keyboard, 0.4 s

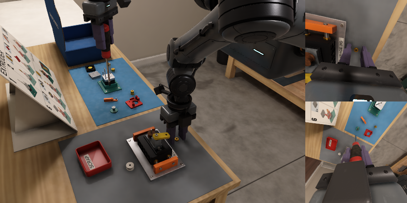R -139 324 720, 1 100 0, 43 0 90, 30. L 75 582 591, 0 100 0, 89 0 46, 30. Base. Camera 595, 0 60 80, 100 0 0

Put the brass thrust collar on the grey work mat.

R> x30 L> a3 r48 s2
